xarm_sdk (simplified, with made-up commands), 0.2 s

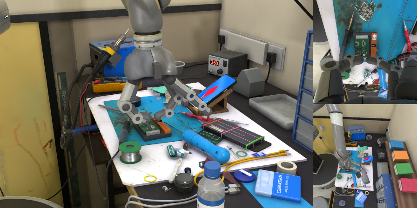R 501 -95 41, 4 0 -100, 99 15 4, 6, tips 0 -16 158, 30 125 157, 0 13 160, -30 125 157. Base. Camera 402 -833 381, 13 92 -37, 99 -15 -1
arm.set_servo_cartesian([500.8, -94.8, 41.3, 177.8, 0.1, 98.8])
arm.set_gripper_position(31)
arm.move_thumb(0.0, -15.5, 158.1)
arm.move_index(30.3, 125.0, 156.7)
arm.move_middle(0.0, 13.3, 159.9)
arm.move_ring(-30.3, 124.6, 156.8)
base.move(0.0, 0.0, 0.0)

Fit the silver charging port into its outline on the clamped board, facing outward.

arm.set_servo_cartesian([501.2, -93.8, 34.7, 177.8, 0.1, 99.0])
arm.set_gripper_position(33)
arm.move_thumb(0.0, -15.4, 158.2)
arm.move_index(30.3, 125.0, 156.9)
arm.move_middle(0.0, 13.8, 160.0)
arm.move_ring(-30.3, 124.7, 157.5)
base.move(-0.1, 0.0, 0.0)
